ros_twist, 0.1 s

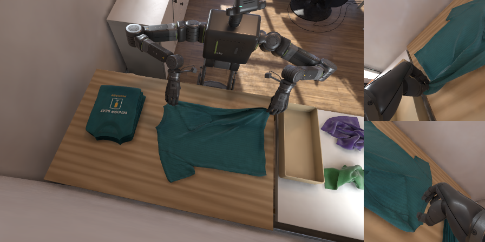R 429 -237 132, 0 0 -100, 100 7 0, 36, tips 15 21 124, 21 72 125, 4 73 125, -12 73 122, -28 75 109. L 398 283 147, -3 0 -100, -100 8 3, 0, tips 14 -42 124, 21 -55 127, 4 -54 126, -13 -47 121, -28 -49 109. Base. Camera 958 -82 1070, -39 -9 -92, -21 98 -1

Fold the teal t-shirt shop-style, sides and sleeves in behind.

right_twist: {linear: {x: 0.000, y: 0.000, z: 0.000}, angular: {x: 0.00, y: 0.00, z: 0.00}}
right_gripper: {position: 0.036}
right_thumb: {thumb_x: 0.000, thumb_y: 0.000, thumb_z: 0.000}
right_index: {index_x: 0.000, index_y: 0.000, index_z: 0.000}
right_middle: {middle_x: 0.000, middle_y: 0.000, middle_z: 0.000}
right_ring: {ring_x: 0.000, ring_y: 0.000, ring_z: 0.000}
right_little: {little_x: 0.000, little_y: 0.000, little_z: 0.000}
left_twist: {linear: {x: 0.063, y: 0.001, z: -0.001}, angular: {x: 0.00, y: 0.00, z: 0.00}}
left_gripper: {position: 0.000}
left_thumb: {thumb_x: 0.000, thumb_y: 0.000, thumb_z: 0.000}
left_index: {index_x: 0.000, index_y: 0.000, index_z: 0.000}
left_middle: {middle_x: 0.000, middle_y: 0.000, middle_z: 0.000}
left_ring: {ring_x: 0.000, ring_y: 0.000, ring_z: 0.000}
left_little: {little_x: 0.000, little_y: 0.000, little_z: 0.000}
cmd_vel: {linear: {x: -0.064, y: 0.000}, angular: {z: 0.00}}
